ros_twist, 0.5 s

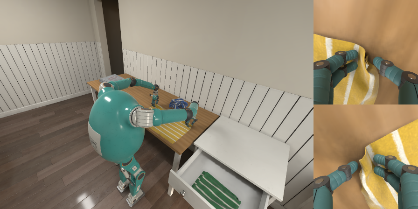R 601 -255 820, 0 0 -100, -91 41 0, 26, tips 0 -22 145, 12 21 147, -12 21 146. L 600 241 821, 1 -1 -100, 98 18 0, 26, tips 0 22 145, 12 -21 147, -12 -22 147. Base. Camera -383 -701 1666, 62 58 -52, 70 -71 5

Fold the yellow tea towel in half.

right_twist: {linear: {x: 0.000, y: 0.000, z: -0.001}, angular: {x: 0.00, y: 0.00, z: 0.00}}
right_gripper: {position: 0.019}
right_thumb: {thumb_x: 0.000, thumb_y: 0.003, thumb_z: 0.002}
right_index: {index_x: 0.000, index_y: -0.001, index_z: 0.001}
right_middle: {middle_x: 0.000, middle_y: -0.007, middle_z: 0.001}
left_twist: {linear: {x: 0.000, y: 0.000, z: -0.001}, angular: {x: 0.00, y: 0.00, z: 0.00}}
left_gripper: {position: 0.018}
left_thumb: {thumb_x: 0.000, thumb_y: 0.000, thumb_z: 0.003}
left_index: {index_x: 0.000, index_y: 0.008, index_z: 0.001}
left_middle: {middle_x: 0.000, middle_y: 0.008, middle_z: 0.001}
cmd_vel: {linear: {x: 0.000, y: 0.000}, angular: {z: 0.000}}
